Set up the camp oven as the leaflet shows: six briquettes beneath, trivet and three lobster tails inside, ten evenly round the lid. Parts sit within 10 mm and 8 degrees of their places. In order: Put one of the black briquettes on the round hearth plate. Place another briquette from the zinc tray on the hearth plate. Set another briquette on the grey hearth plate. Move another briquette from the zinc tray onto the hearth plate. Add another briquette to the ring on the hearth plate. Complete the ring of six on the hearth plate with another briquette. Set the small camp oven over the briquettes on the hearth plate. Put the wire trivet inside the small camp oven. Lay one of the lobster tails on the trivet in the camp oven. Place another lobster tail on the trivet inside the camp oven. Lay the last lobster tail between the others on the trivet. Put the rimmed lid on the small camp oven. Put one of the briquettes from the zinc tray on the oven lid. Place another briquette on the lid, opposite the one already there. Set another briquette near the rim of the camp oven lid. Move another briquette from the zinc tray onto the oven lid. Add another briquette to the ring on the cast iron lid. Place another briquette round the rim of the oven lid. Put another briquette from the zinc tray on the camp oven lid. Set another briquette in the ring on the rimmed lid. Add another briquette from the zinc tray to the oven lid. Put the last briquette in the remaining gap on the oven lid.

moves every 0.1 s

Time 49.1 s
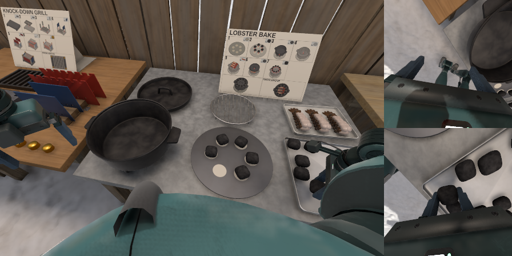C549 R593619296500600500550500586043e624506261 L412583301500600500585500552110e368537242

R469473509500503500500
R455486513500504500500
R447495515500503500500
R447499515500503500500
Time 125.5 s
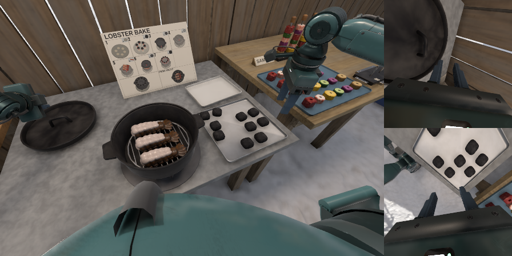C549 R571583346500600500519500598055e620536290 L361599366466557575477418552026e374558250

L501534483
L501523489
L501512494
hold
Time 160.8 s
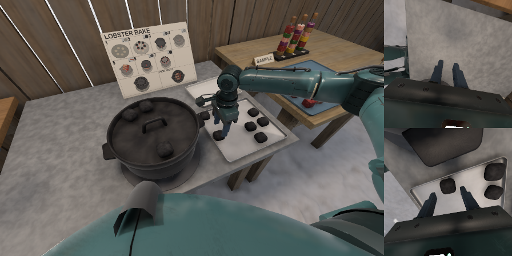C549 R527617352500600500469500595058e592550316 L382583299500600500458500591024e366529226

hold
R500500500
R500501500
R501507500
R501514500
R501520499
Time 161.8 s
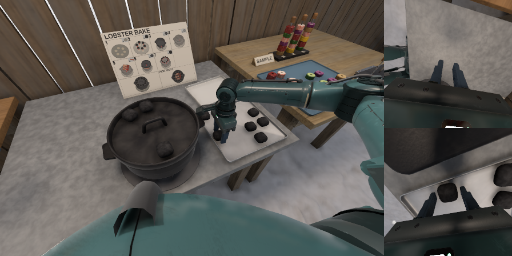C549 R528629352500600500469500595058e591555316 L382583299500600500458500591024e366529226

R500503500
hold
R500499500500500500475
hold
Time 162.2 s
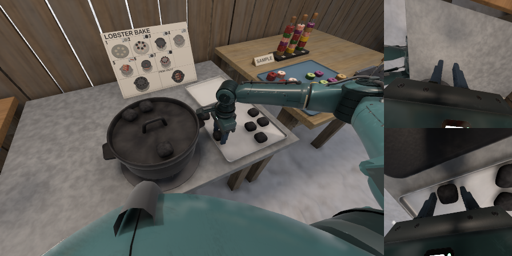C549 R528629352500600500469500595053e590555316 L382583299500600500458500591024e366529226

hold
hold
hold
hold
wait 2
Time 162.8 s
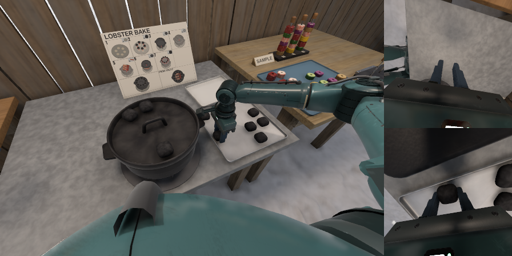C549 R528629352500600500469500595043e590555316 L382583299500600500458500591024e366529226

R500491500
R500479500
R499466500
R499458500e505480501
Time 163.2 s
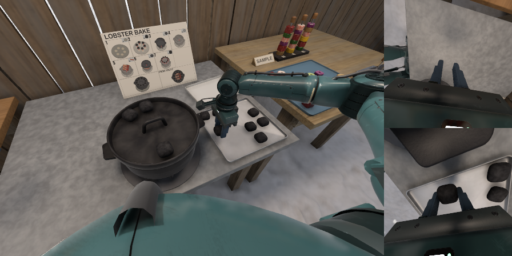C549 R527619352500600500469500595043e592552316 L382583299500600500458500591024e366529226

R497452499500501500500
R495448498500503500500
R492448496500505500500
R488450495500505499500
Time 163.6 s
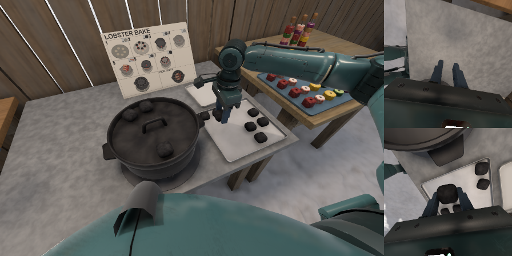C549 R525597351500600500474500597043e593543316 L382583299500600500458500591024e366529226

R480453492500505499500
R472458488500505500500e480480510 Le500500500
R463472483500505500500e474484512
R458487480500505500500
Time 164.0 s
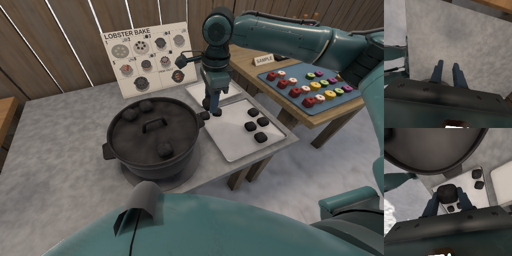C549 R512582345500600500481500598043e584535321 L382583299500600500458500591024e366529226

R456497480499504500500
R460501482499504500500
R470505486500503500500
R480507491501502501500
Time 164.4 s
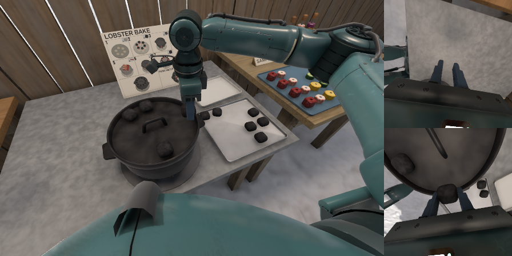C549 R497583338501600500486500599043e571535325 L382583299500600500458500591024e366529226

R491505496500501501500
R497502499
hold
hold
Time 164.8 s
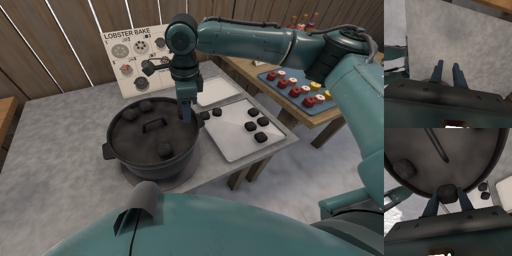C549 R495584337500600500487500599043e569536326 L382583299500600500458500591024e366529226

R500507500
R500515500
R500520500
R500520500
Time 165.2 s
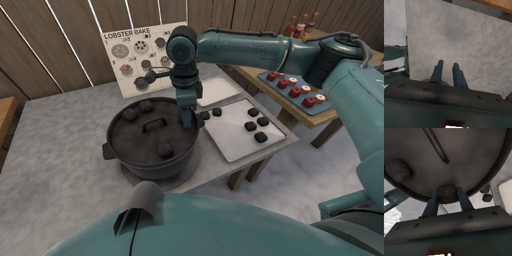C549 R495590337500600500487500599043e569539325 L382583299500600500458500591024e366529226

R500516500e500503500
R501512500e500501500
R500506501e500501500
R500503500500500500510e499502500
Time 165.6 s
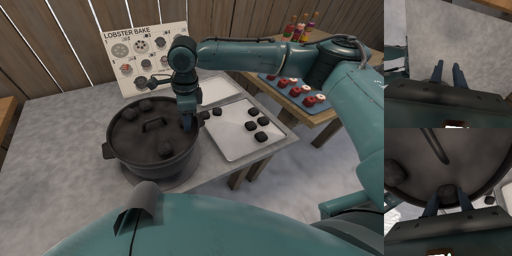C549 R495594337500600500487500599043e569540325 L382582299500600500458500591024e366529226

R500501500500500500508
hold
hold
hold
hold
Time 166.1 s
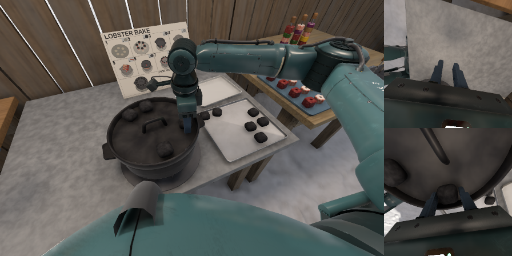C549 R495595337500600500487500599051e569541325 L382583299500600500458500591024e366529226

R500490500
R501480501
R509472504
R519471508500499500500
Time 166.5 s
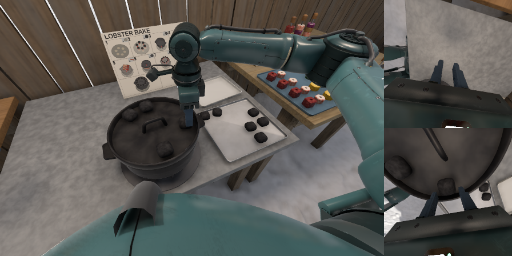C549 R498586338500600500487500599051e571538325 L382583299500600500458500591024e366529226

R533479514500497500500
R543490518500497500500
R549497520500497500500
R550500520500497500503
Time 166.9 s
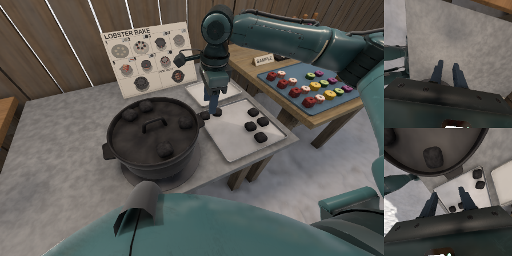C549 R516582346500600500482500598051e584536321 L382583299500600500458500591024e366529226

R550500520500497500500e534499483
R548500520500497499500e530496483
R549500520500497499500
R549501520500497500500
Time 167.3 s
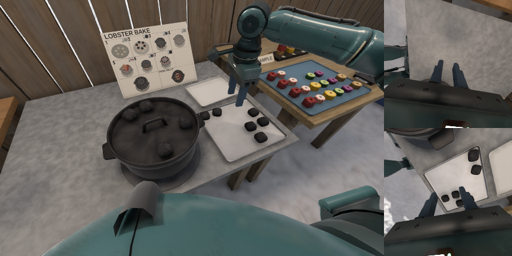C549 R537582354500600500478500597054e598535314 L382583299500600500458500591024e366529226

R549504520500497500500
R549507520500497500500
R547511519500497499500
R545516519500497499500
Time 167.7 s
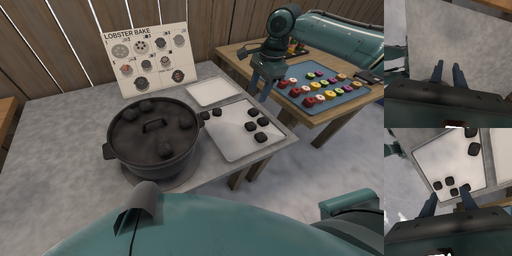C549 R558585363500600500473500596054e606537307 L382583299500600500458500591024e366529226

R542524518500497500500
R540530516500497500500
R534538513500497500500e505507495
R525543511501497500500
